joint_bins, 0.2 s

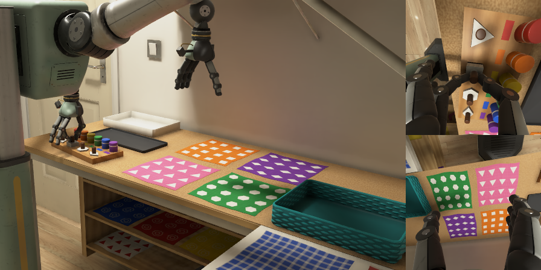R joints 162 64 -145 130 -84 28 54, 380 -363 1111, 0 1 -100, 1 100 1, 126, tips 0 -75 145, 23 74 147, 0 74 147, -23 74 147. L joints 93 47 -125 137 -66 -21 -6, 304 221 841, -2 2 -100, 100 -2 -2, 11, tips 0 16 144, 23 -78 145, 0 -12 147, -23 -79 144. Torso joints 758. Base. Camera -724 -1275 1373, 75 60 -28, 64 -77 3

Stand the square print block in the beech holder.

128 128 128 128 128 128 128 255 128 128 128 128 128 128 128 128 128 128 128 128 127 128 128 127 129 127 127 0 128 128 128 128 128 128 128 128 128 128 128 128 128 128 128 128
